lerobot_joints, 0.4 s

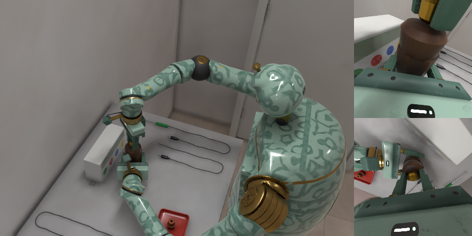R joints 105 4 -99 66 -112 105 -20, 536 3 172, 0 0 -100, 73 -68 0, 34. L joints 39 22 -44 89 -103 43 -64, 542 -17 74, 35 -90 -26, -93 -36 0, 62. Torso joints 348. Base. Camera 155 862 1199, 18 -70 -69, -95 -31 6
{"right_j1.pos": 105.5, "right_j2.pos": 3.8, "right_j3.pos": -98.8, "right_j4.pos": 65.6, "right_j5.pos": -111.5, "right_j6.pos": 104.8, "right_j7.pos": -19.5, "right_grip.pos": 31, "left_j1.pos": 39.0, "left_j2.pos": 22.5, "left_j3.pos": -44.2, "left_j4.pos": 88.7, "left_j5.pos": -102.6, "left_j6.pos": 43.2, "left_j7.pos": -63.8, "left_grip.pos": 57, "t1.pos": 348.2, "forward.pos": 0.0, "left.pos": 0.0, "turn_left.pos": 0.0}

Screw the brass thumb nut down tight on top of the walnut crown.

{"right_j1.pos": 107.9, "right_j2.pos": 3.4, "right_j3.pos": -102.8, "right_j4.pos": 65.9, "right_j5.pos": -106.0, "right_j6.pos": 101.1, "right_j7.pos": -74.0, "right_grip.pos": 31, "left_j1.pos": 39.1, "left_j2.pos": 22.4, "left_j3.pos": -44.3, "left_j4.pos": 88.5, "left_j5.pos": -102.7, "left_j6.pos": 43.1, "left_j7.pos": -63.9, "left_grip.pos": 48, "t1.pos": 348.0, "forward.pos": 0.2, "left.pos": 0.0, "turn_left.pos": 0.0}
